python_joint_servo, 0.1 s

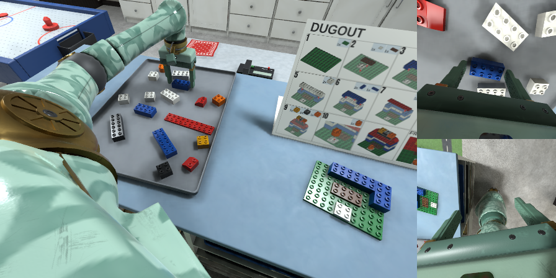R joints 158 75 -99 129 -112 148 -141, 339 -323 296, 0 0 -100, -63 -78 0, 110. L joints 52 66 -22 74 109 -123 -112, 505 582 28, 0 0 -100, -53 85 0, 78. Torso joints 179. Base. Head 50 51. Camera 191 58 444, 41 48 -78, 76 -65 0
right.servo_j([2.755, 1.315, -1.720, 2.248, -1.961, 2.584, -2.457])
right.gripper.move(0.110)
left.servo_j([0.915, 1.155, -0.389, 1.283, 1.908, -2.141, -1.955])
left.gripper.move(0.078)
torso.move(0.179)
base.move(0.000, 0.000, 0.000)
head.move(0.866, 0.893)

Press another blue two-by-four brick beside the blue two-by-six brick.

left.servo_j([0.907, 1.154, -0.387, 1.285, 1.903, -2.134, -1.958])
left.gripper.move(0.038)
